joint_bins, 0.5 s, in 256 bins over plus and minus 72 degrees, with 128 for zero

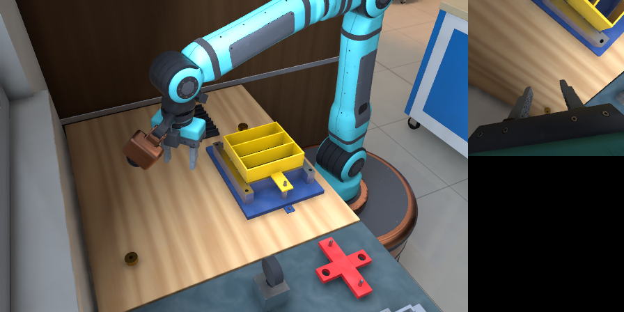R joints 9 2 100 -3 76 -35, 672 -105 160, 3 -6 -100, -46 89 -6, 54. Camera 1054 467 765, -53 -54 -66, -71 70 0

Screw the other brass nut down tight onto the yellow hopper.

124 142 110 130 129 89 125
